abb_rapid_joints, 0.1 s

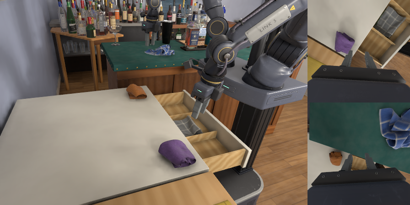R joints 45 10 19 110 -30 52 58, 356 -427 1025, 2 -6 -100, -93 -36 0, 38. L joints 23 33 22 110 -38 40 -42, 446 220 944, 7 -14 -99, -91 -41 0, 38. Torso joints 584. Base. Camera 837 680 1301, -37 -79 -49, -91 41 4
T_ROB_R: MoveAbsJ [45.4,10.5,18.5,109.6,-30.4,51.6,58.2], vmax, fine, tool0;
T_ROB_R: g_MoveTo 38.1;
T_ROB_L: MoveAbsJ [22.9,33.1,21.8,109.9,-37.7,40.0,-41.6], vmax, fine, tool0;
T_ROB_L: g_MoveTo 37.8;
Set_torso [584.1];
Set_base [0.0,0.0,0.0];

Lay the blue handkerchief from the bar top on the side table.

T_ROB_R: MoveAbsJ [46.2,10.9,16.3,107.5,-29.4,52.4,63.3], vmax, fine, tool0;
T_ROB_L: MoveAbsJ [23.8,33.4,21.9,108.7,-36.7,40.4,-42.0], vmax, fine, tool0;
Set_base [-0.2,0.0,0.0];
